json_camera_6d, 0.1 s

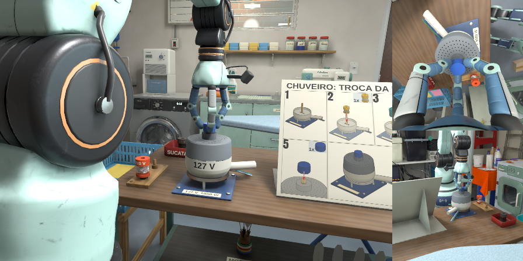R 32 -17 659, -2 98 21, -84 10 -53, 26, tips 0 -21 147, 19 10 147, -18 11 147. Base. Camera 1079, 2 -98 -21
{"arm": {"position": [0.032, -0.017, 0.659], "rotation": [0.537, 0.189, -0.822, -0.843, 0.102, -0.528], "gripper": 0.026, "thumb": [0.000, -0.021, 0.147], "index": [0.019, 0.010, 0.147], "middle": [-0.018, 0.011, 0.147]}, "base": [0.000, 0.000, 0.000]}

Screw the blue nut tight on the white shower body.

{"arm": {"position": [0.032, -0.016, 0.659], "rotation": [0.096, 0.220, -0.971, -0.995, 0.003, -0.098], "gripper": 0.011, "thumb": [0.000, -0.018, 0.146], "index": [0.014, 0.008, 0.145], "middle": [-0.014, 0.008, 0.145]}, "base": [0.000, 0.000, 0.000]}
